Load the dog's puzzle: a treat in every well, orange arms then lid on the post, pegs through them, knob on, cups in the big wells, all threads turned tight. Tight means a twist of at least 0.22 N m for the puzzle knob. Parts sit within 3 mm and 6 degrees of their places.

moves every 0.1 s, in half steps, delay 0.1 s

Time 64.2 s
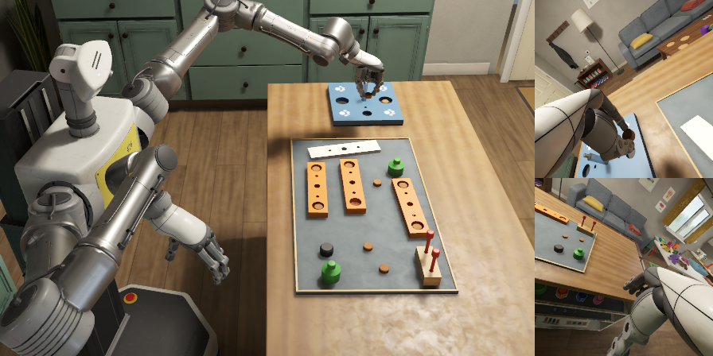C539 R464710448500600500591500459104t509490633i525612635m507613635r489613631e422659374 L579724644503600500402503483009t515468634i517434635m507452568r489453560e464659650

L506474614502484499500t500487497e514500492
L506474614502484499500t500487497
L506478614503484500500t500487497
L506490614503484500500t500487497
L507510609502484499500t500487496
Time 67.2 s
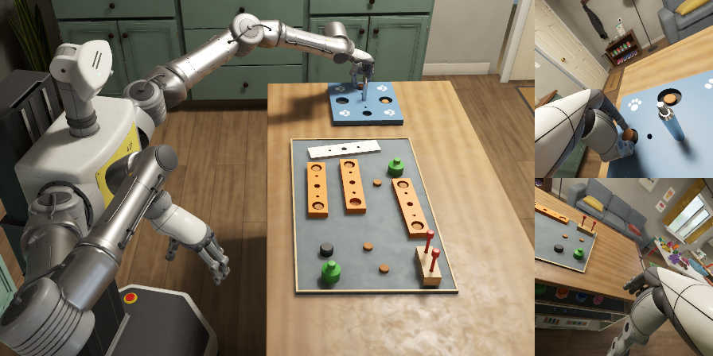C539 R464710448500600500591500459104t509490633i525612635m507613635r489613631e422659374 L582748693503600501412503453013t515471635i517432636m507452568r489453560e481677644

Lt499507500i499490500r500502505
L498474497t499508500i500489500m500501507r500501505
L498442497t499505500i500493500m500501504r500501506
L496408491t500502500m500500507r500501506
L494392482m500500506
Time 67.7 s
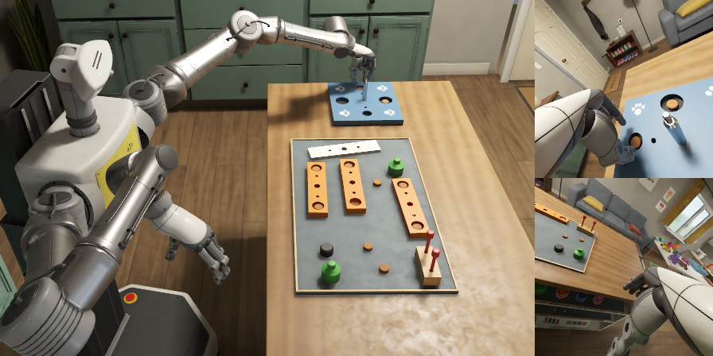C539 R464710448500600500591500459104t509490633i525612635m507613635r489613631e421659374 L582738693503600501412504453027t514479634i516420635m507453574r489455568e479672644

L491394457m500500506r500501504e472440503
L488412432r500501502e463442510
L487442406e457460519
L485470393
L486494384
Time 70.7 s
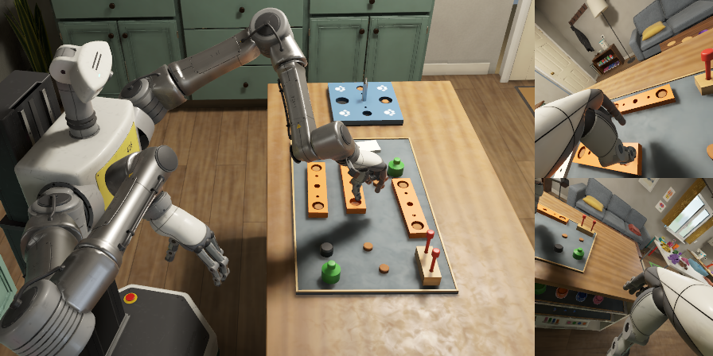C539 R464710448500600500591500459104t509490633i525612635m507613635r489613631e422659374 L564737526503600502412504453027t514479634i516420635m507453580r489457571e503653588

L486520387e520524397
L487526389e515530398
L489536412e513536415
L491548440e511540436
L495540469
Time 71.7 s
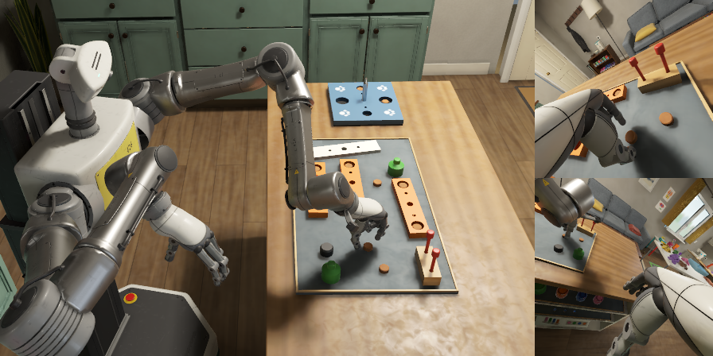C539 R464710448500600500591500459104t509490633i525612635m507613635r489613631e422659374 L562748500503600502412504453027t514479634i516420635m507453580r489457571e508661563

hold
L500500507
hold
hold
hold
L499466508t501498500
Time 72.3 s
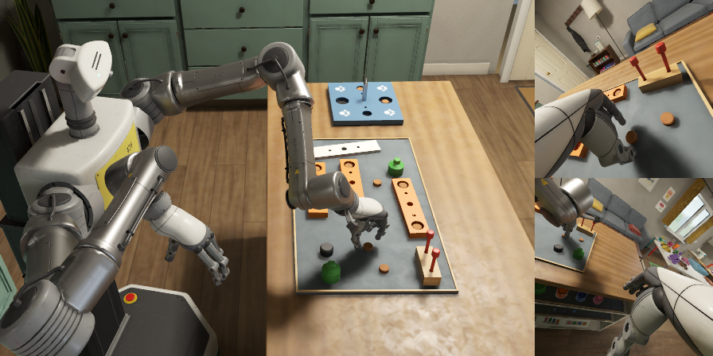C539 R464710448500600500591500459104t509490633i525612635m507613635r489613631e422659374 L562749500503600502412504453027t514479634i516420635m507453580r489457571e508661564

L500434517t501494500i500504500
L503416545t502491500i500507500
L505424573t502489500i500510500e483454566
L510442599t502489500i500511500e482460584
L512464612t502490500i501511500e483476593
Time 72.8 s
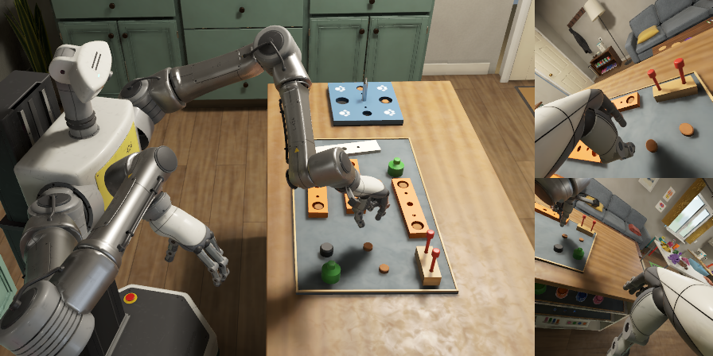C539 R463710448500600500591500459104t509490633i525612635m507613635r489613631e422659374 L563733511504600502412504453013t515469634i516427635m507453580r489457571e504651578

L512482619500500503500t500500499i500502500e482490599
L512490619t500495498i500505498m500500499r500500499e480496598
L511492622t500499500i500501500m500501500r501500500e477502595
L512492619t500498501i500503501m500501500r501500500e472502591
L510492621t500499501m500500501r500500501e469504587
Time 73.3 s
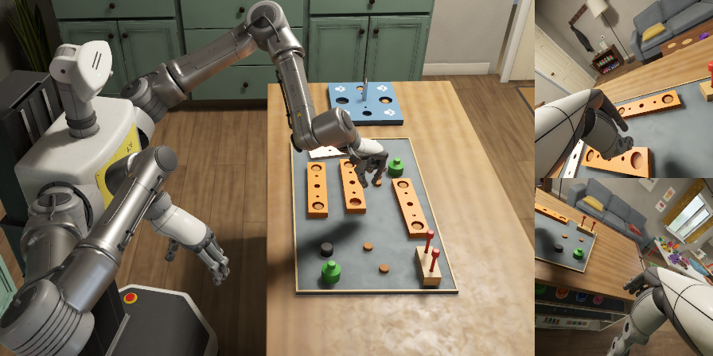C539 R464710448500600500591500459104t509490633i525612635m507613635r489613631e421659374 L566729540503600501412503453002t517462634i517436635m507453580r490457571e497649604

L511492618t499500500i500501500e465506584
L511492618t501494498i501506498m500500499r499500499e463508578
L511492618t500499500i500502500m500500499r500500499e460510575
L512490619t500498500i500503500e458512572
L512492619t500496499i501505499m500500498r500500498e459514566
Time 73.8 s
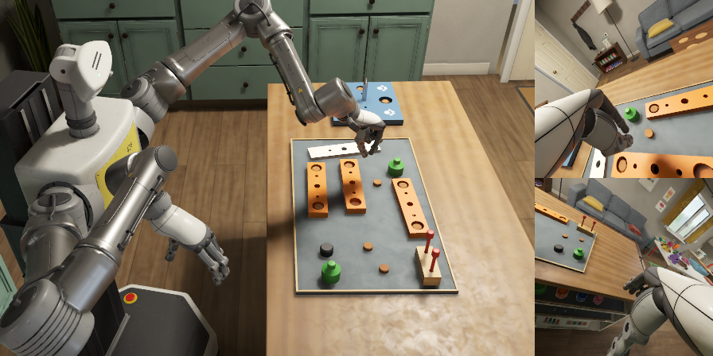C539 R464710448500600500591500459104t509490633i525612635m507613635r489613631e421659374 L569727571502600501412503453000t517459634i517440635m507453580r489457571e487650625

L511492618498498501500t500501500i500499500m500500501r500500501e460516561
L511492618r500500501e460514554
L511492618500500500500e461514548
L510492616t500501501e463514544
L510490616500500500500e466514539
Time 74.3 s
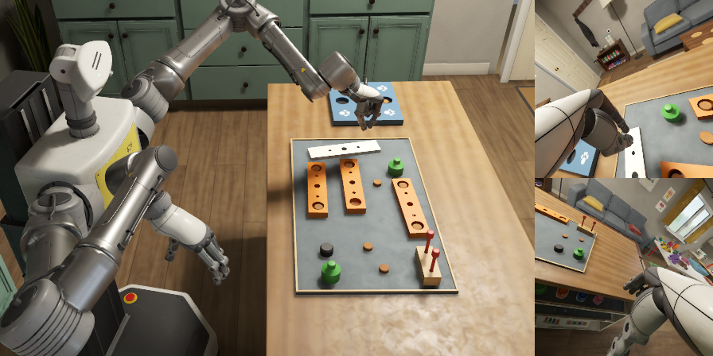C539 R464710448500600500591500459104t509490633i525612635m507613635r489613631e421659374 L573726601501600501412502453000t517460634i517439635m507453580r489457571e475654640

L511492618e470516534
L512492617e473514527
L512490617e476510522
L511490618
L510490616
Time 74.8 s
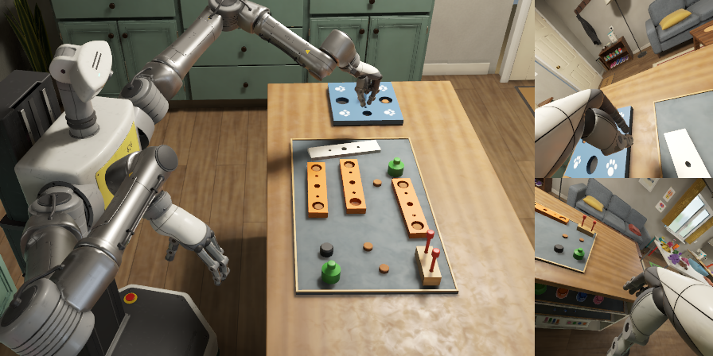C539 R464710448500600500591500459104t509490633i525612635m507613635r489613631e422659374 L576724631501600500412501453000t517460635i517439635m507453580r489457571e467657647

L510490616
L511490618
L511490618500498500500e510508497
L511490615e520508490
L510492613e529512486
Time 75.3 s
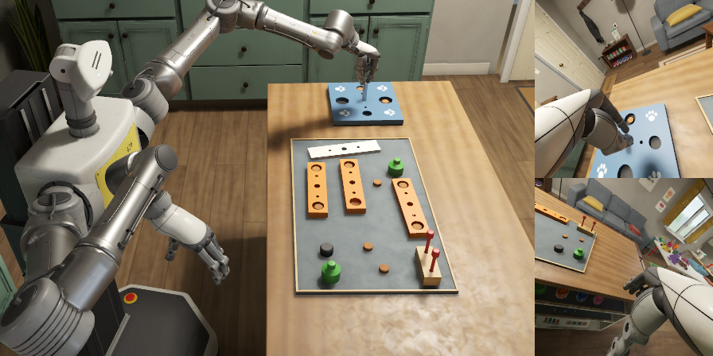C539 R464709448500600500591500459104t509490633i525612635m507613635r489613631e422659374 L579723662500600499412500453000t517460635i517439635m507453580r489457571e467660648

L511500615
L511518608502500499500
L508544600
L508572576
L505592551
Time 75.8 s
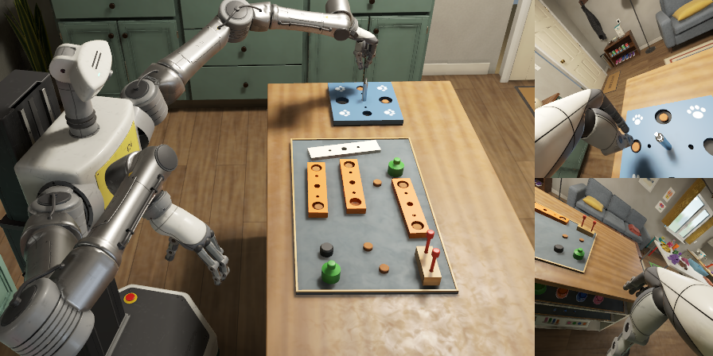C539 R464710448500600500591500459104t509490633i525612635m507613635r489613631e422659374 L582728690500600499412500453000t517460634i517439635m507453580r489457571e479671644

L502590523503500500500
L499572508
L499540498e516524488
hold
hold
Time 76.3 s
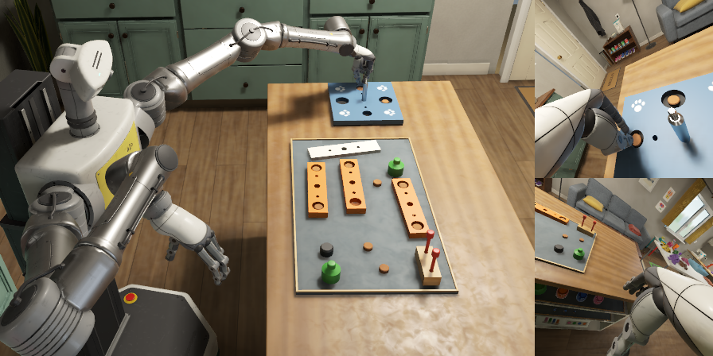C539 R464710448500600500591500459104t509490633i525612635m507613635r489613631e421659374 L582746695500600500412500453000t517460634i517439635m507453581r489457571e483680642

hold
hold
hold
L497496495
L494496492
hold
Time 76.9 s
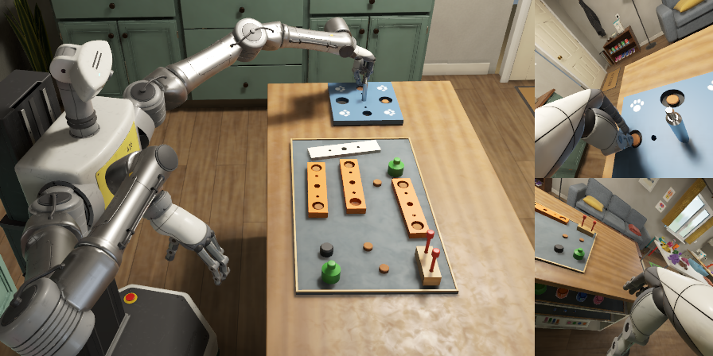C539 R464710448500600500591500459104t509490633i525612635m507613635r489613631e421659374 L582746694500600500412500453000t517460634i517439635m507453580r489457571e483679642

hold
hold
Lt500499500
Lt501496500i500503500
Lt501495500i500504500
Lt501495500i501505500
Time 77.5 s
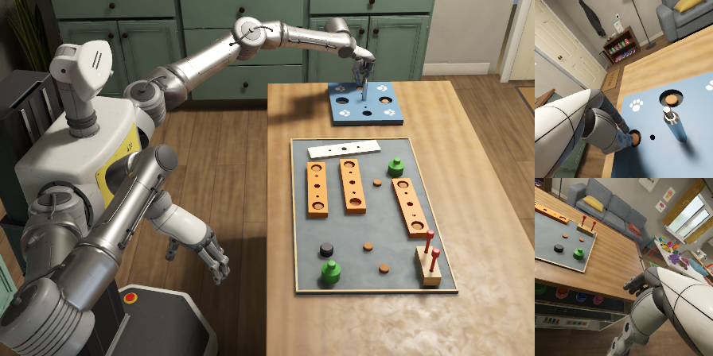C539 R464710448500600500591500459104t509490633i525612635m507613635r489613631e421659374 L582746694500600500412500453000t517457635i517440636m507453580r489457571e482679642

Lt500498500i500504500
Lt501495498i501505498m500500499r500500499
Lt501489496i502510496m500500497r500500497
Lt501491497i501507497m500500496
Lt501495499i501505499r500500497
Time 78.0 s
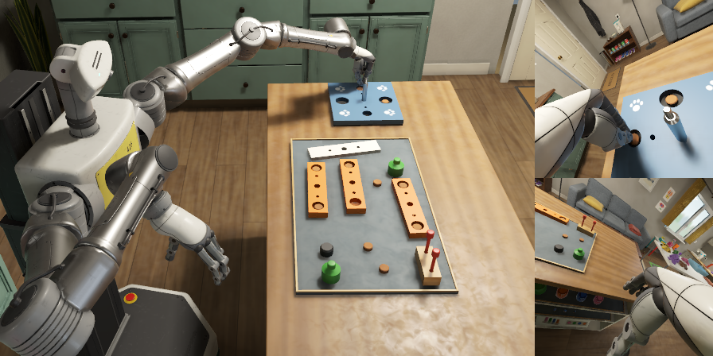C539 R464710448500600500591500459104t509490633i525612635m507613635r489613631e421659374 L582746694500600500412500453000t518455634i518443635m507453578r489457569e482679642

Lm500500497r500500497
Li501505499m500500497
Lr500499498
L496500498
L498508497
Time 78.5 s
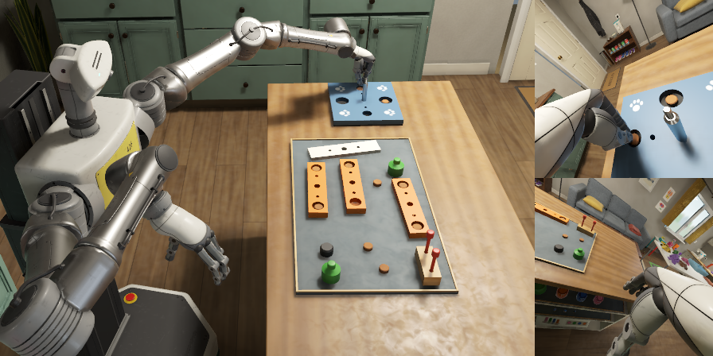C539 R464710448500600500591500459104t509490633i525612635m507613635r489613631e421659374 L582746694500600500412500453000t518455635i518443636m507453574r489456565e482679642

L498512497i501504498
L498512497t501496498
L496508498
L496504498i500504499
hold
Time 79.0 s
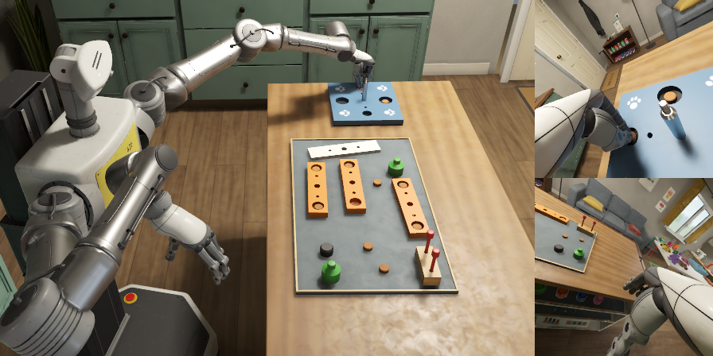C539 R464710448500600500591500459104t509490633i525612635m507613635r489613631e421659374 L582750694500600500412500453000t518455634i518442636m507453574r489456565e483681642

L497498495
hold
L498498494
hold
L498498494
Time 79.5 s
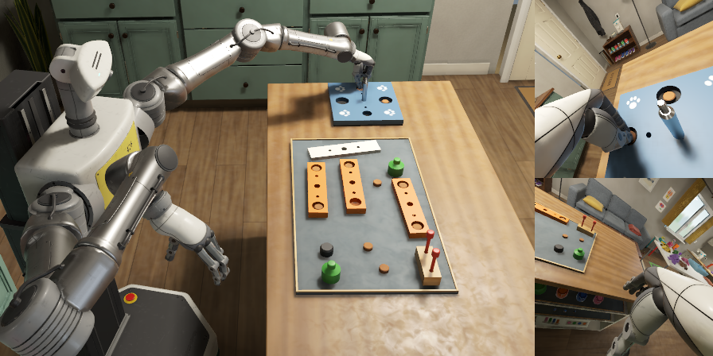C539 R464710448500600500591500459104t509490633i525612635m507613635r489613631e422659374 L582750693500600500412500453000t518455634i518442636m507453574r489456565e483680642

hold
Lt501497499
L498494497t502492497i502508497
L498488497t502489496i502512495m500499497r500499498
L496486498t502488496m500500497r500499497
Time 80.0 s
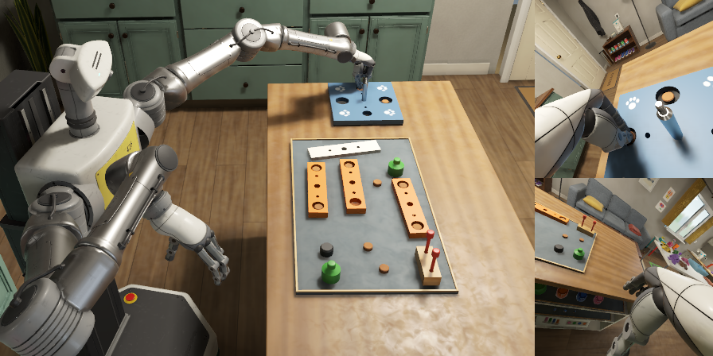C539 R464710448500600500591500459104t509490633i525612635m507613635r489613631e422659374 L582749693500600500412500453000t518455634i518443635m507453573r489455565e482680642

Lm500500497
Li502511496m500500497r500499497
hold
Lt501488496i502512496
L496480498t500492498i501508497m500499500r499500500
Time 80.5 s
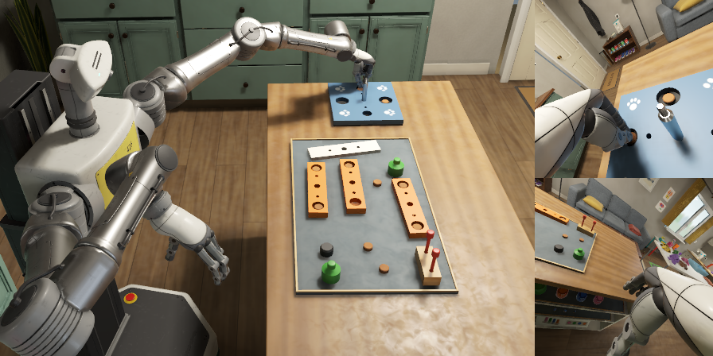C539 R464710448500600500591500459104t509490633i525612635m507613635r489613631e421659374 L582748693500600500412500453000t518454634i518443636m507452569r489454561e482679643

L492454499t499507500i499494500m500500502r500502505
L477428502t496522500i498478501m500501508r500503507
L460414506t496523500i498476500m500501506r500501506
L454430508t497520500r500501506e451452525
L460462506m500500502
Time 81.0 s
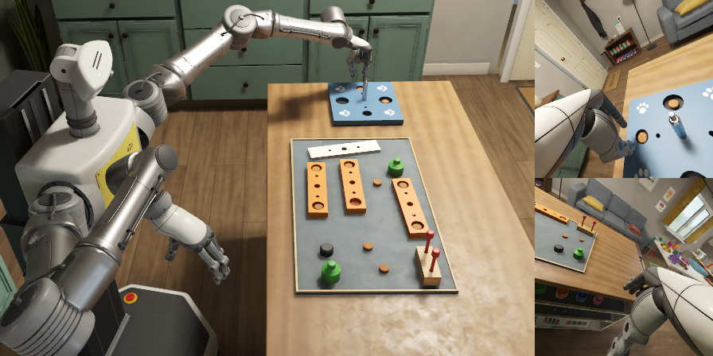C539 R463710448500600500591500459104t509490633i525612635m507613635r489613631e421659374 L576733695500600500412501453023t514476634i516421636m507453575r489456568e473669648

L474488501i500498500m500500505
Lt500501500r500500501
hold
Lt500499500i500501500
L496496498499498498500
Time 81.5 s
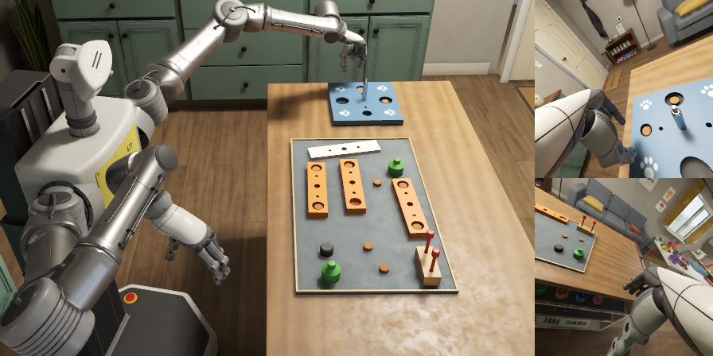C539 R464710448500600500591500459104t509490633i525612635m507613635r489613631e422659374 L573732695500600500412500453028t514480634i516419636m507453580r489457571e470667650

hold
L497490495500500500500
L497466485
L497444468
L494444433
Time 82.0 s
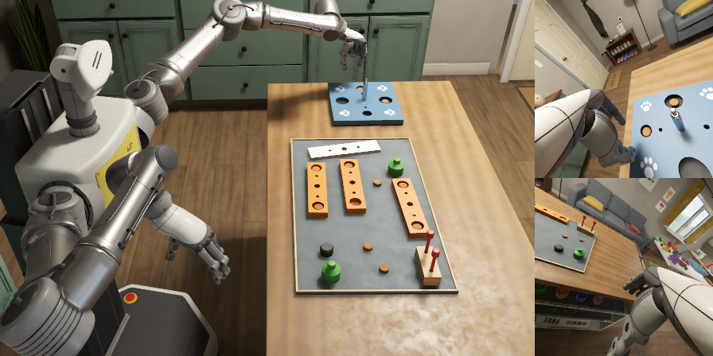C539 R464710448500600500591500459104t509490633i525612635m507613635r489613631e422659374 L573727692500600500412500453027t514479634i516419636m507453580r489457571e467665650

L490460404
L490482387
L492498383e481484504
L492506383e490486500
L491510381e498490497
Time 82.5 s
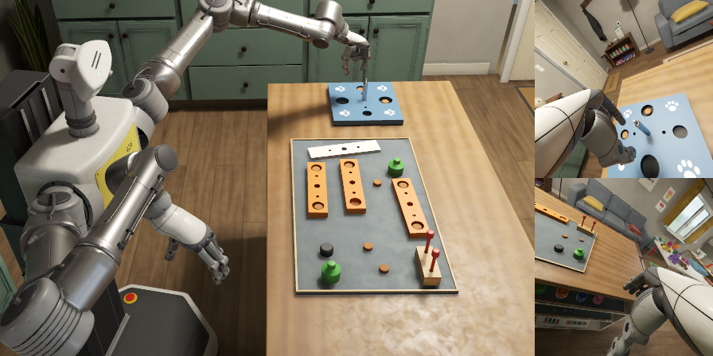C539 R464710448500600500591500459104t509490633i525612635m507613635r489613631e422659374 L572722666501600501412501452027t514479634i516419636m507453580r489457571e460660653

L489510382499500498500e507496495
L490510384e515494490
L492510383e521492485
L493510380e529490479
L492510383e534490476
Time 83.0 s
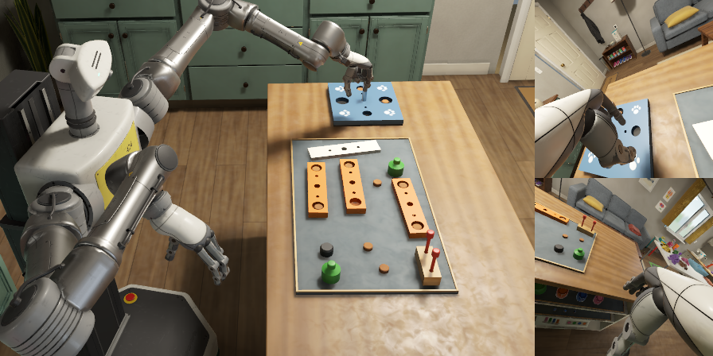C539 R464710448500600500591500459104t509490633i525612635m507613635r489613631e422659374 L570725636502600501412502452027t514479634i516419636m507453580r489457571e462658651

L490510384e536488472
L490510384
L490510384
L492510383500500500500
L493510384e553486450
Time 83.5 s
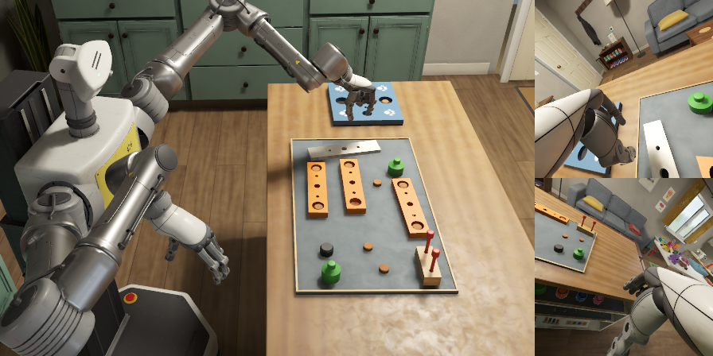C539 R464710448500600500591500459104t509490633i525612635m507613635r489613631e422659374 L569728606502600501412502452027t514479634i516419636m507453580r489457571e472656643

L492510383e554484444
L490508384e552488443
L490508384e555492436
L492510385e556492430
L493508384e554492424
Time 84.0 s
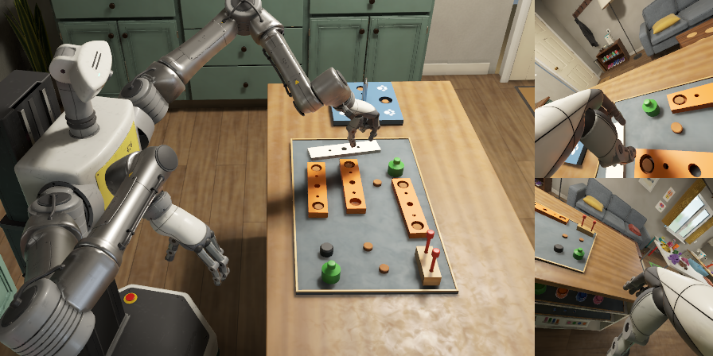C539 R464710448500600500591500459104t509490633i525612635m507613635r489613631e422659374 L567731577502600501412502452027t514479634i516419636m507453580r489457571e486653628

L490508384e553496420
L490510384500500497500e550498415
L492510385e547500412
L493510387e544502410
L492508385e540506405
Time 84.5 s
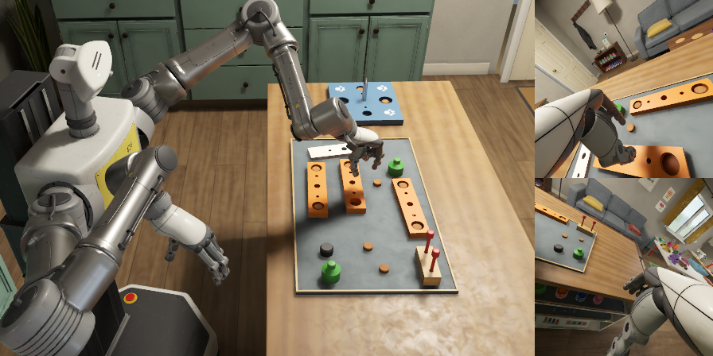C539 R464710448500600500591500459104t509490633i525612635m507613635r489613631e422659374 L566734547503600501412503452027t514479634i516419636m507453580r489457571e498652607

L492508385e536510403
L492510385e531512399
L492510385e527514397
L491512388e521518396
L492518390e519526396
